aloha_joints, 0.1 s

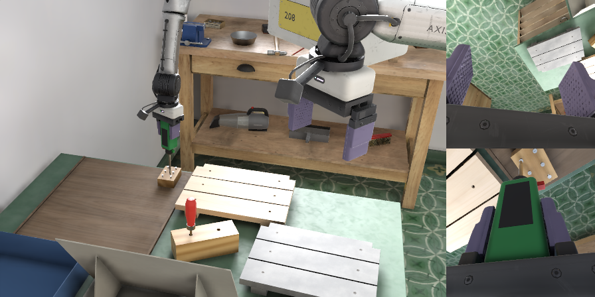R joints -3 78 -69 93 49 -23 24, 147 -541 222, 1 1 -100, 26 -96 -1, 42. L joints 108 71 -97 107 99 -98 37, 461 410 733, 0 0 -100, 0 -100 0, 94. Torso joints 753. Base. Camera 979 855 1088, -53 -69 -50, -80 60 2
[1.891, 1.237, -1.691, 1.876, 1.726, -1.713, 0.644, 1.00, -0.051, 1.356, -1.208, 1.623, 0.858, -0.399, 0.411, 0.45, 0.753, 0.000, 0.000, 0.000]

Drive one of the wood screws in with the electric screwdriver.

[1.891, 1.237, -1.692, 1.876, 1.726, -1.713, 0.644, 1.00, -0.052, 1.357, -1.208, 1.625, 0.856, -0.399, 0.413, 0.34, 0.753, 0.000, 0.000, 0.000]
